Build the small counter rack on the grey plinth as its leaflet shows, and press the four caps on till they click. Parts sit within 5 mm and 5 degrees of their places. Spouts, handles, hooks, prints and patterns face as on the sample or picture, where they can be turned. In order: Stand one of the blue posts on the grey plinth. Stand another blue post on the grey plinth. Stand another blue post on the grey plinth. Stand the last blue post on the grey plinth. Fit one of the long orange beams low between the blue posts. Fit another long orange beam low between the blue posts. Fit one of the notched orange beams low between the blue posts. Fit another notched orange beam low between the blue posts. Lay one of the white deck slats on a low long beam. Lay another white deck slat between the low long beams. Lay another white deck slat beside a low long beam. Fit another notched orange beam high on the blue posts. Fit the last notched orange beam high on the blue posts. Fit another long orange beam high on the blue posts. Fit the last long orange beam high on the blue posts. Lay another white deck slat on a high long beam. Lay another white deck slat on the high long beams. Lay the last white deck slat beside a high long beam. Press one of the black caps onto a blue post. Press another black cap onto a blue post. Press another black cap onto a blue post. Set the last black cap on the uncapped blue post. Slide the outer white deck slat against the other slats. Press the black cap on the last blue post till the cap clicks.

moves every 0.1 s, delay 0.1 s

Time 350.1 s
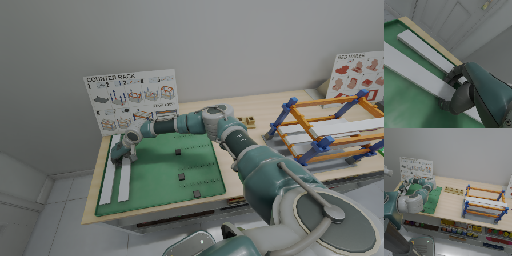C551 R428664330501600500402501479036t515522624i524573625m506573625r490540565l479539559e526587327 E474551

Rt501513497i499493499m500493498r500500497
R500497498m500492498r500500497l501500498
R500494498r500500497l500500498
R500490499r500500497l500500498
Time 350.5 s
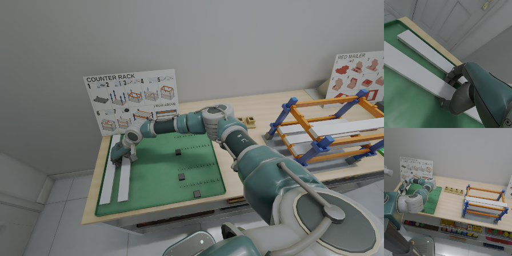C551 R428664330501600500402501479035t515523624i523573625m507572625r490540561l479539556e526587327 E474551

R500487499r500500497l500500498
R500482499
R500483498r500501498l500501498
R499489498
